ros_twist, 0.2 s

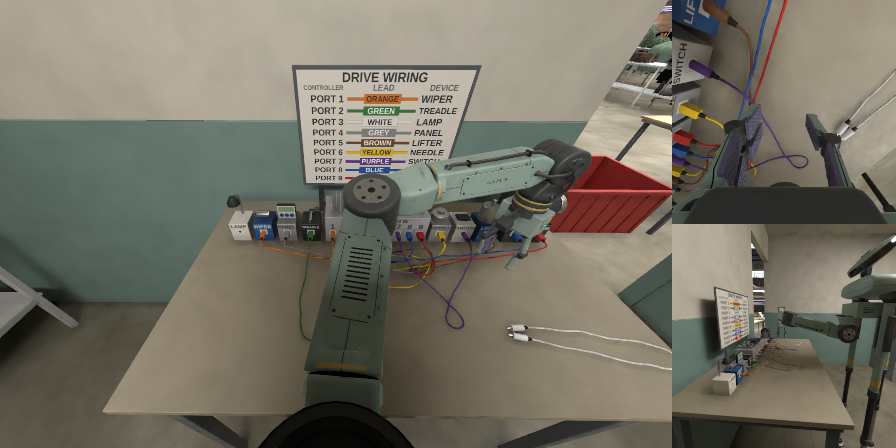R 649 -408 101, -2 1 -100, -87 -49 1, 56. Base. Head 0 40. Camera 241 0 540, 77 0 -64, 0 -100 0

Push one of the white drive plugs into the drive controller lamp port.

twist: {linear: {x: -0.049, y: -0.008, z: 0.001}, angular: {x: -0.05, y: 0.02, z: -1.61}}
gripper: {position: 0.056}
cmd_vel: {linear: {x: 0.000, y: 0.000}, angular: {z: 0.00}}
head: {pan: 0.00, tilt: 0.00}
